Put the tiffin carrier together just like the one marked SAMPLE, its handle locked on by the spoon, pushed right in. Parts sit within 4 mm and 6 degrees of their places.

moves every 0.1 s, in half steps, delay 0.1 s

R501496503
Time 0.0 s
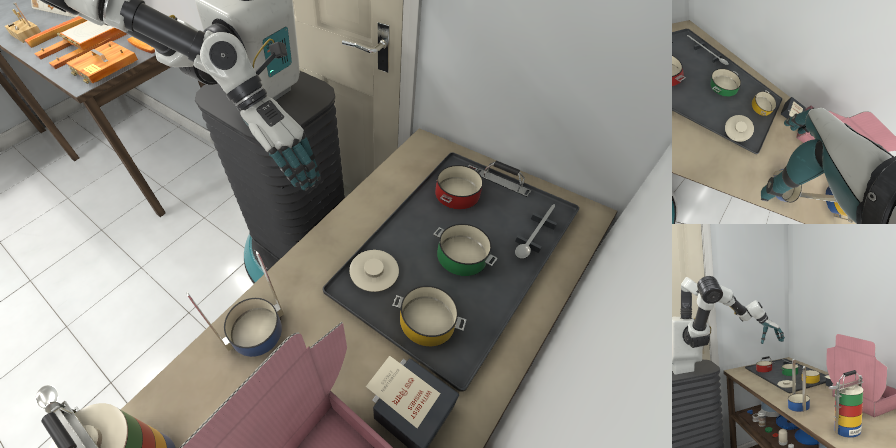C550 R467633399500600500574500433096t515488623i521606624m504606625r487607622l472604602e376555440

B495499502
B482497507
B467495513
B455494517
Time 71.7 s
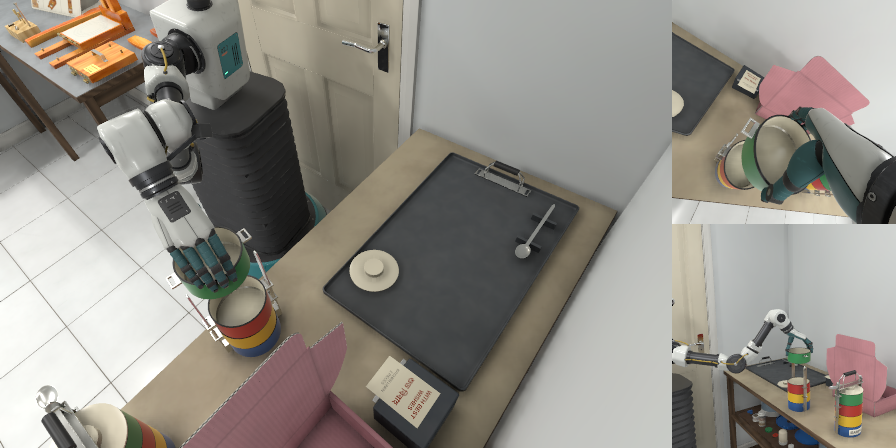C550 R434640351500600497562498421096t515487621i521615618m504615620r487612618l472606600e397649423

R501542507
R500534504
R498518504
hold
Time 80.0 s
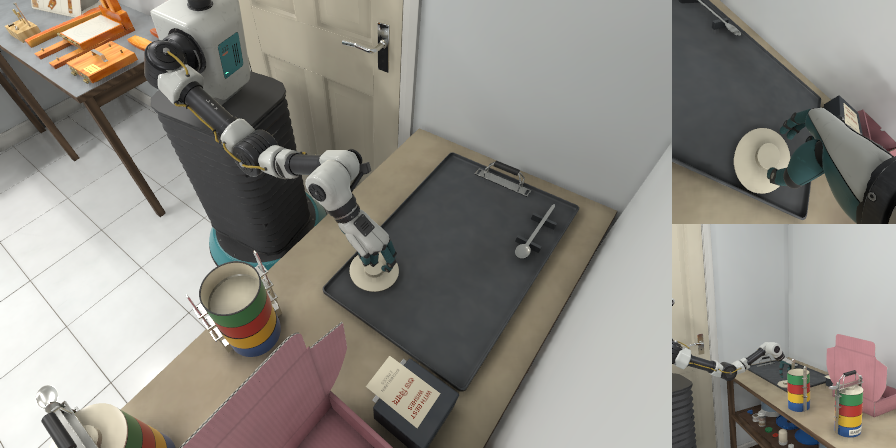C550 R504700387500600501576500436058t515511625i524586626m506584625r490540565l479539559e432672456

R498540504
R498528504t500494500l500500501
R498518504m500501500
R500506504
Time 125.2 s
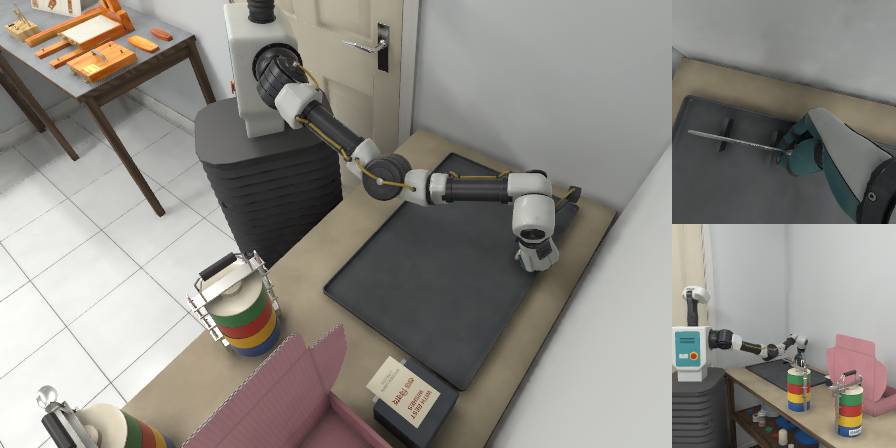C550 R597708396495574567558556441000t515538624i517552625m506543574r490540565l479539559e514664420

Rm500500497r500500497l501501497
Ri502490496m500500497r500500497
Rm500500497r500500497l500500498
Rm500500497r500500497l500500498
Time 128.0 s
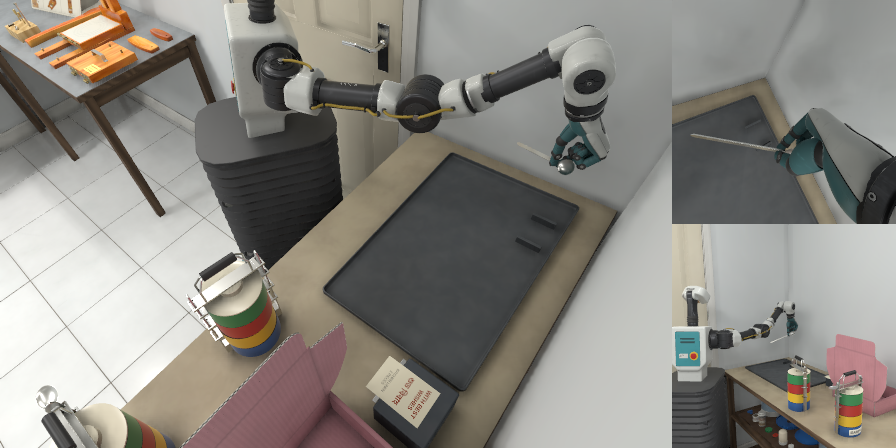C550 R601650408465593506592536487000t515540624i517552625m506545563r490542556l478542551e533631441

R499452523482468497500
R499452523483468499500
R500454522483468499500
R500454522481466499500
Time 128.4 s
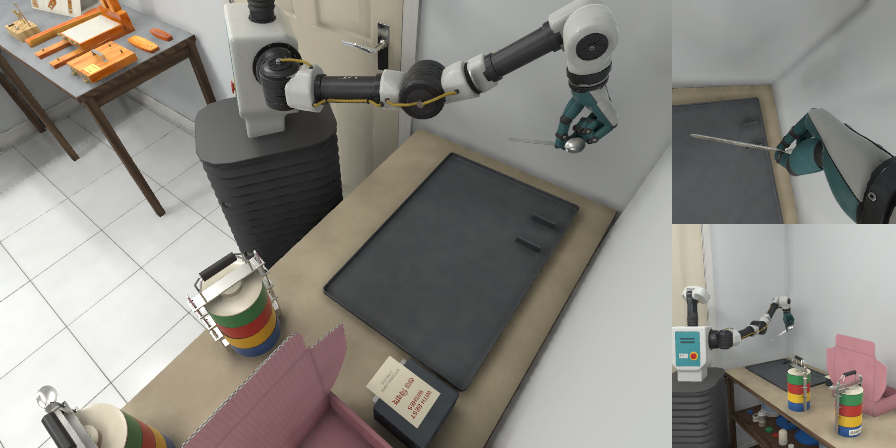C550 R602641412467593486594534505000t515540624i517552625m506545563r490542556l478542551e535626447

R499454523481466499500
R499452523483468499500
R499454523483468499500
R498452521482466497500
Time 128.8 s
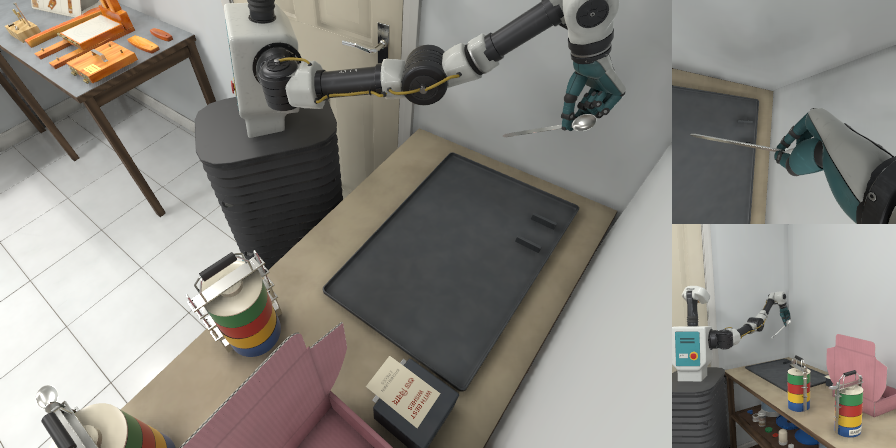C550 R603632416473590467591535523000t515540624i517552625m506545563r490542556l478542551e536621452

R498454521482466497500
R498454521481468499500
R497454523483468499500
R498454521483468499500
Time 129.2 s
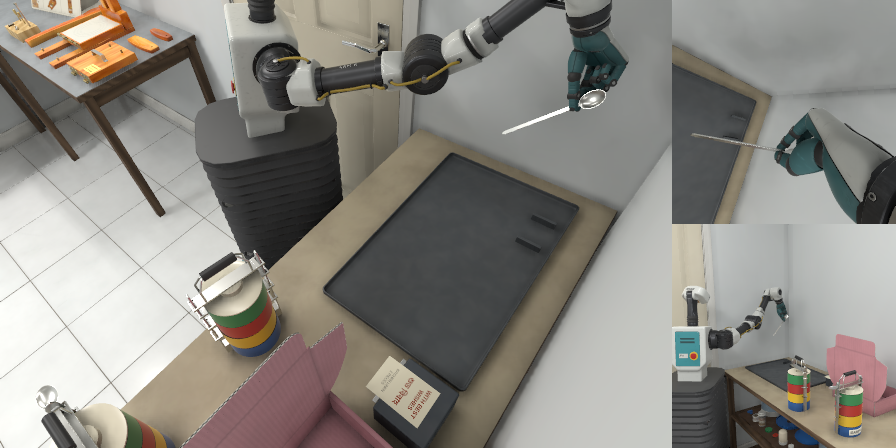C550 R604623419484585450584538539000t515540624i517552625m506545563r490542556l478542551e536618456

R499454519484468497500
R499458519484470497500
R496466516487476499500
R495476511491484501500
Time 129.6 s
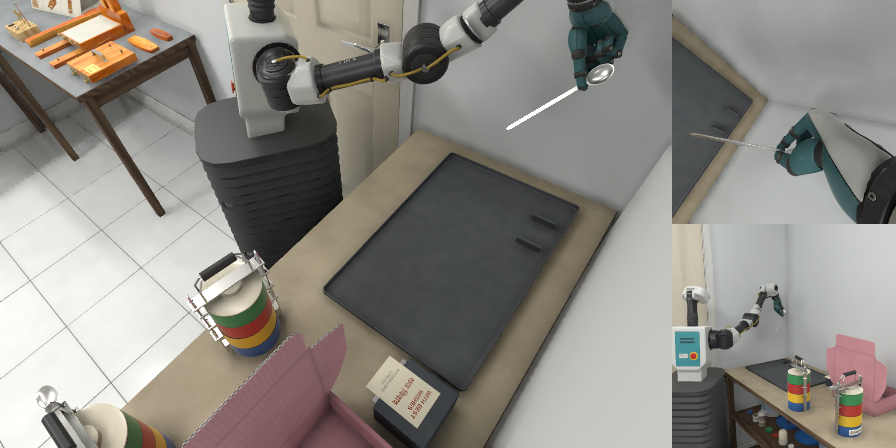C550 R605614422498578438573543552000t515540624i517552625m506545563r490542556l478542551e536614460

R496486505496492500500
hold
hold
hold
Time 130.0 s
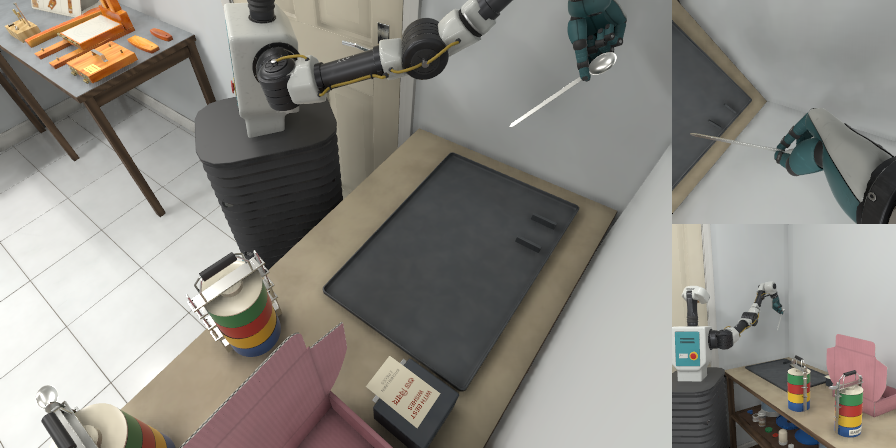C550 R605611423503576435569545556000t515540624i517552625m506545563r490542556l478542551e536613461

hold
R497498503
hold
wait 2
B498502496
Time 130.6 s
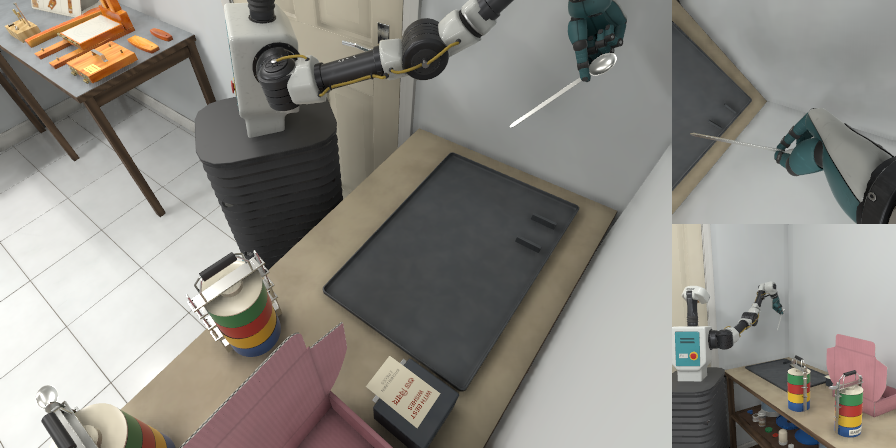C550 R605611423503576435569545556000t515540624i517552625m506545563r490542556l478542551e536613461

B493506484
B486513467
B480519452
B476523441
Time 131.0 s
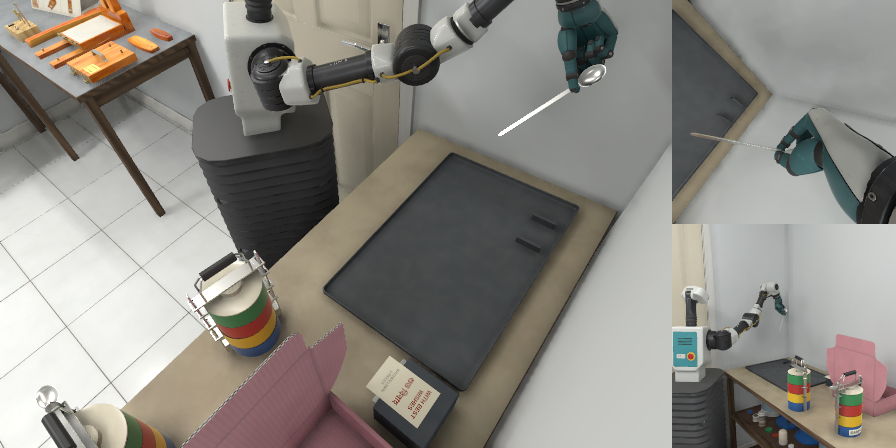C550 R595612414498576435573546551000t515540624i517552625m506545563r490542556l478542551e530613458

B473526435
B474526435
B476524441
R504502502 B480520450
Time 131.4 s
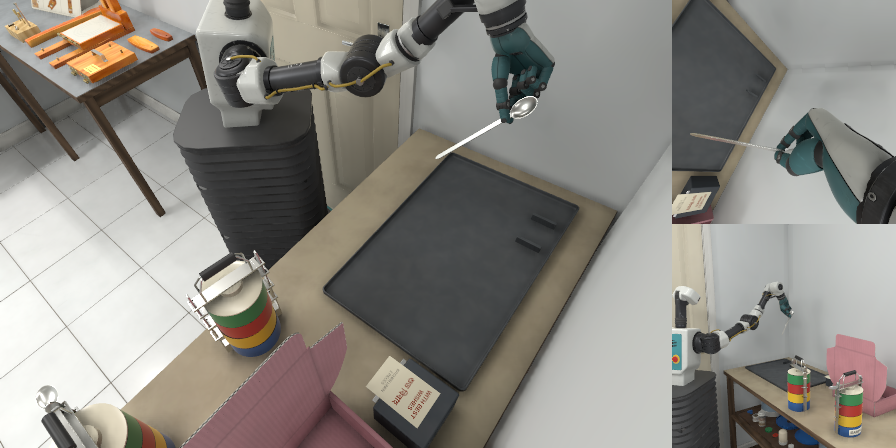C550 R559611394486576436582545536000t515540624i517552625m506545563r490542556l478542551e505613449

B486513466
B493506482
B495503489
B491504481
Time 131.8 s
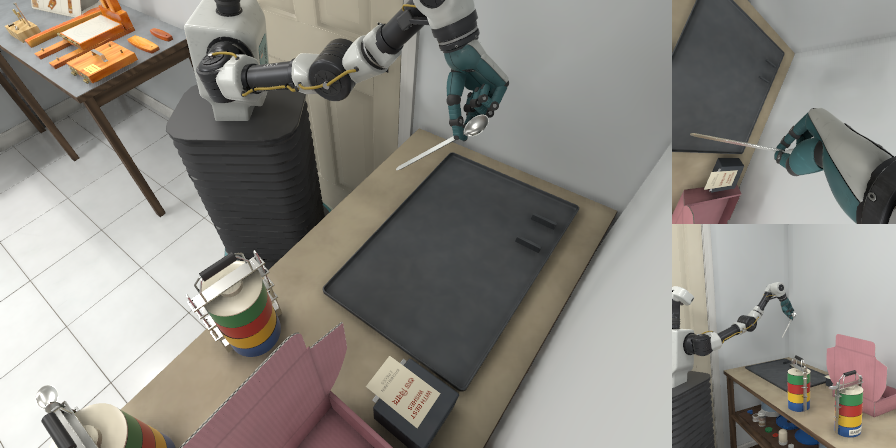C550 R542611387481576438584545529000t515540624i517552625m506545563r490542556l478542551e490613446

R494494504498500499500 B482508465
B475511450
B469514439
B467515434
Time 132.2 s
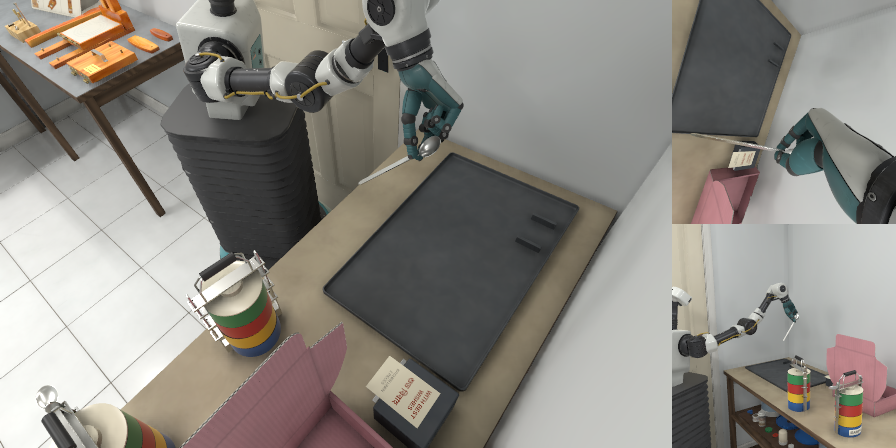C550 R517611376473576440587545519000t515540624i517552625m506545563r490542556l478542551e476614442

B467515435
B471513441
B477511452
B484508466
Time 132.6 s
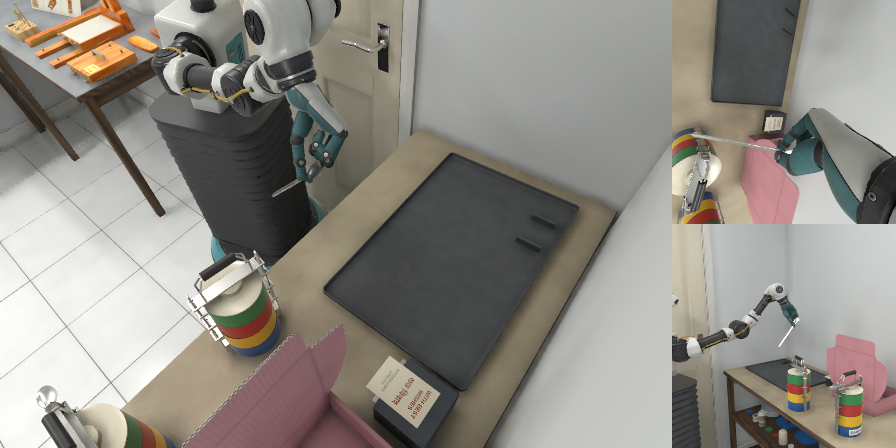C550 R474611368463576446589545502000t515540624i517552625m506545563r490542556l478542551e446614440

B492504484
hold
hold
hold
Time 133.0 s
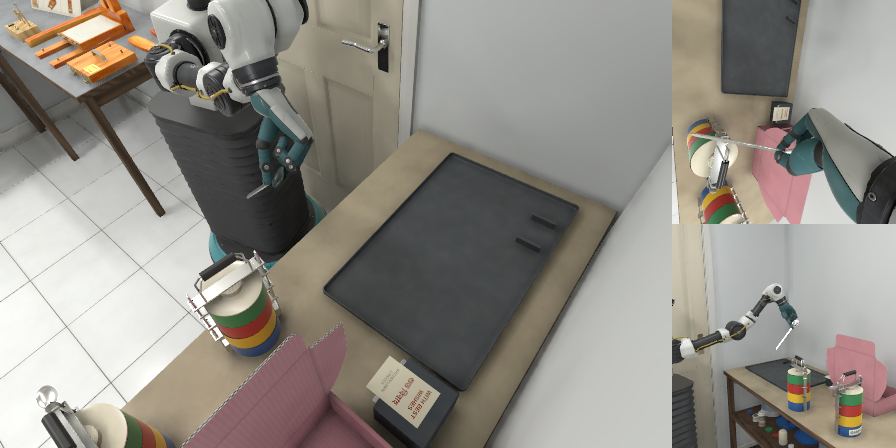C550 R465612366461576448589545498000t515540624i517552625m506545563r490542556l478542551e436614440

hold
R492490508
hold
hold
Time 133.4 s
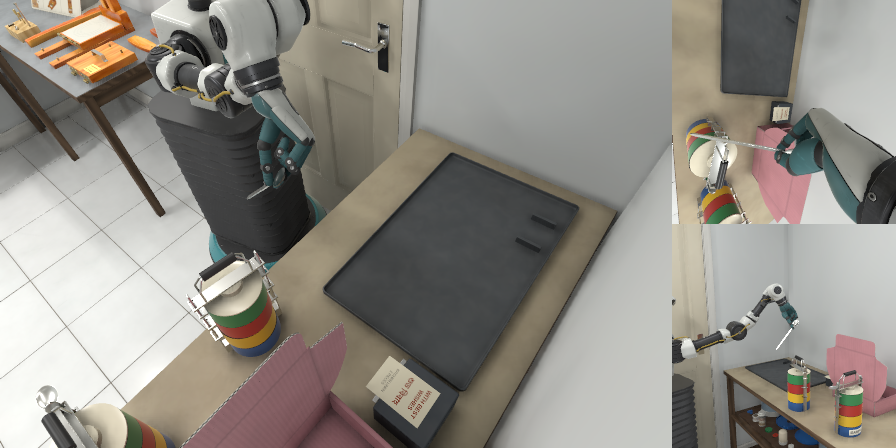C550 R465611366461576448589545498000t515540624i517552625m506545563r490542556l478542551e436614440

hold
R505488504496494505500
R508476506490488509500
R516466509486480513500
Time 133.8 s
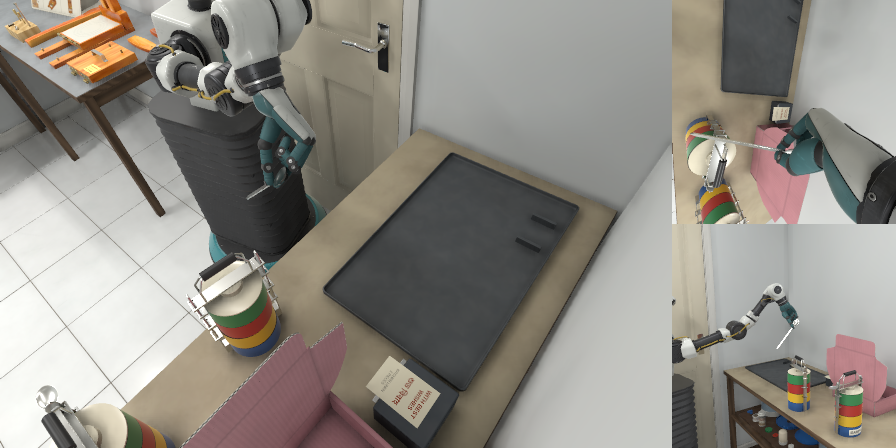C550 R466610366460574445588547500000t515540624i517552625m506545563r490542556l478542551e437613441

R520462510484476517500
R522464509481472518500
R522470509481472518500
R521480511481472518500
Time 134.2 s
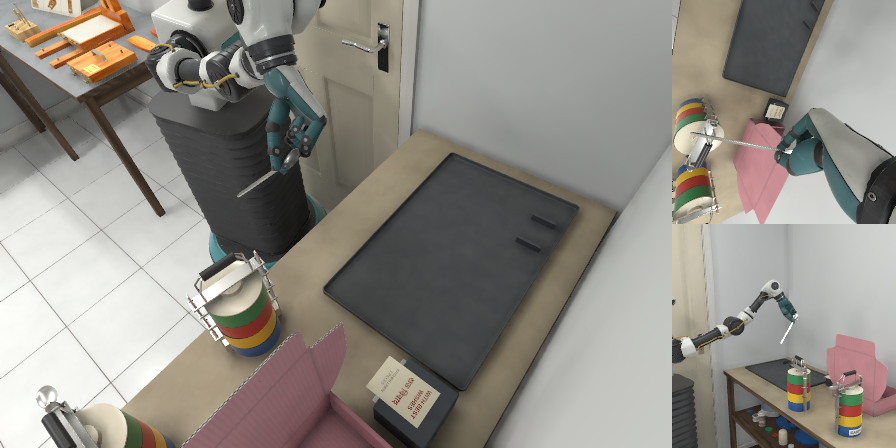C550 R471603367463562430581558509000t515540624i517552625m506545563r490542556l478542551e439607445

R522486514481472518500
R523496516483472521500
R521502517483472521500
R520508519483472521500
